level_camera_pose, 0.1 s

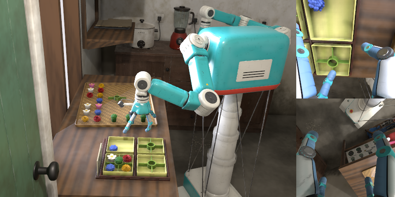R 363 512 1851, 0 100 0, -94 0 -33, 126, tips 0 -73 123, 72 0 123, 0 72 123, -72 0 123. L 1 692 1170, -1 100 1, -75 -1 66, 72, tips 0 47 123, 97 0 108, 0 -38 123, -96 0 108. Base. Camera 792, 2 43 90, 100 -5 0
R591628713500600500406500467126t500500500i500500500m500500500r500500500 L500673543499600501425499566072t500500500i500500500m500500500r500500500 B500500500

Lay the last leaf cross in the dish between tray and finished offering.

L496674555499600502425498566057t500492500m500508500
